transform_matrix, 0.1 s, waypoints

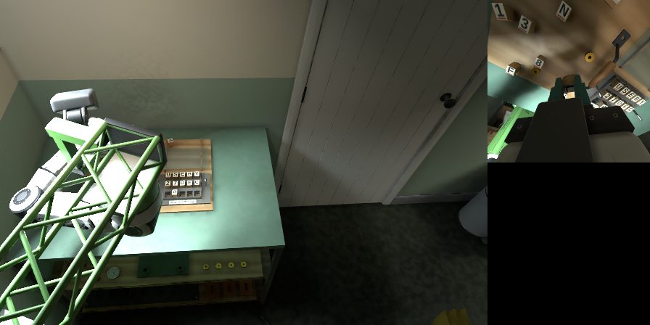R 616 270 125, 0 1 -100, 92 -39 -1, 23. Base. Camera -30 -364 1266, 59 14 -79, 31 -95 6
matrix: 0.395 0.919 -0.004 0.616 0.919 -0.395 0.009 0.270 0.007 -0.007 -1.000 0.125; gripper: 0.023
base: 0.000 0.000 0.000

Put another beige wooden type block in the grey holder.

matrix: -0.106 0.994 -0.004 0.621 0.994 0.106 0.003 0.187 0.004 -0.003 -1.000 0.115; gripper: 0.000
base: 0.000 0.000 -0.001
